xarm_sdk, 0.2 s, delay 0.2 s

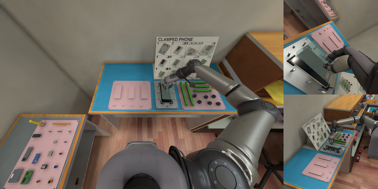R 487 -172 84, -2 1 -100, 4 100 1, 9, tips 13 28 105, 20 49 106, 6 50 105, -8 36 47. Base. Head 0 59. Camera 119 -3 605, 52 0 -86, 0 -100 0
arm.set_servo_cartesian([486.6, -172.4, 84.2, 179.2, -1.1, 177.7])
arm.set_gripper_position(96)
arm.move_thumb(13.4, 28.0, 104.7)
arm.move_index(20.0, 49.5, 106.1)
arm.move_middle(5.8, 49.9, 105.2)
arm.move_ring(-8.4, 35.7, 46.8)
base.move(0.0, 0.0, 0.0)
head.move(0.1, 59.0)

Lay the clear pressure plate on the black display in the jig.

arm.set_servo_cartesian([486.3, -174.5, 42.0, 179.3, -1.2, 177.6])
arm.set_gripper_position(0)
arm.move_thumb(15.6, 43.1, 99.6)
arm.move_index(18.3, 41.1, 103.2)
arm.move_middle(5.2, 43.6, 102.4)
arm.move_ring(-8.4, 35.7, 46.7)
base.move(-0.2, 0.2, 0.0)
